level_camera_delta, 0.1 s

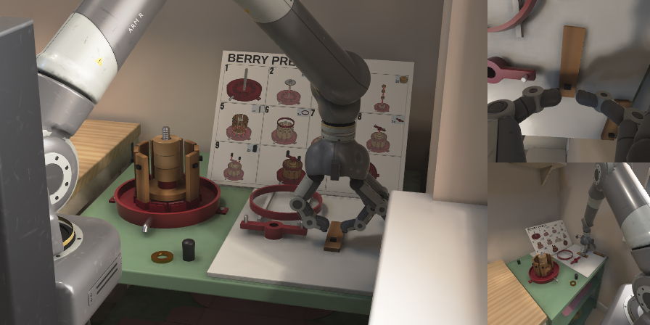R 170 639 1329, 2 100 -1, 99 -2 -17, 19, tips 0 -22 158, 30 125 157, 0 20 160, -30 124 157. Base. Camera 683, 0 36 93, 100 -1 0

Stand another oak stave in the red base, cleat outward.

R500507500501507499499t500501500i500500500m500500500r500500500 B500500500
